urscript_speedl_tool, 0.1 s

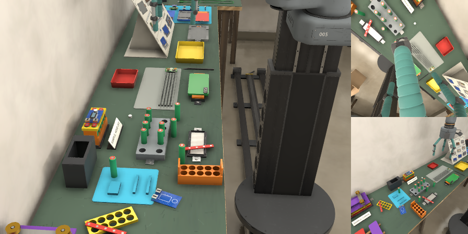R -17 449 1239, 0 100 0, -100 0 7, 128. Base. Camera 762, 0 54 84, 100 0 0

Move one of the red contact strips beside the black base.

speedl(in_tool([0.000, 0.000, 0.000, 0.00, 0.00, 0.00]), a=5)
rq_move(0)
set_base([0.285, 0.000, 0.00])
